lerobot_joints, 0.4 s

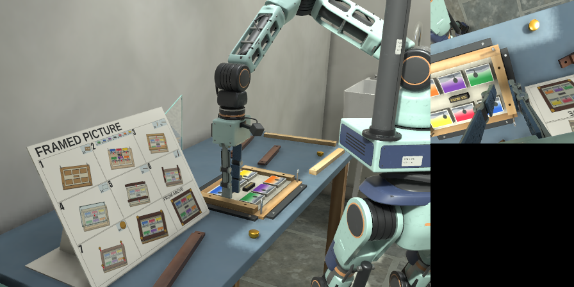R joints -52 57 56 106 -59 53 -96, 7 479 61, -1 -2 -100, -79 61 0, 32. Torso joints 385. Base. Camera -1103 680 516, 95 -13 -29, -13 -99 2
{"j1.pos": -51.7, "j2.pos": 57.4, "j3.pos": 55.8, "j4.pos": 105.6, "j5.pos": -59.1, "j6.pos": 53.1, "j7.pos": -96.3, "grip.pos": 23, "t1.pos": 385.0, "forward.pos": 0.0, "left.pos": 0.0, "turn_left.pos": 0.0}

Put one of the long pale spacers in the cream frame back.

{"j1.pos": -39.1, "j2.pos": 48.0, "j3.pos": 57.8, "j4.pos": 115.6, "j5.pos": -53.7, "j6.pos": 50.0, "j7.pos": -90.1, "grip.pos": 26, "t1.pos": 385.0, "forward.pos": 0.0, "left.pos": 0.0, "turn_left.pos": 0.0}
